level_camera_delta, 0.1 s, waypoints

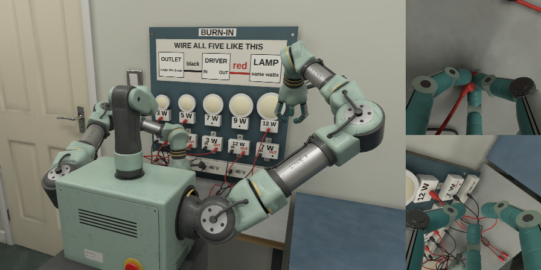R 305 210 961, 18 83 53, -26 56 -79, 23, tips 0 -19 147, 17 10 146, -17 10 147. L -75 557 1057, 8 99 -14, 51 -16 -85, 6, tips 0 8 144, 12 -5 145, -12 -5 145. Base. Camera 583, 1 28 96, 100 -2 0

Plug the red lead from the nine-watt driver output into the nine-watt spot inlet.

R500500500500500500499t500501499i500500500m501499499 L501496499501501501497t500488493i478510485m523510485 B500500500
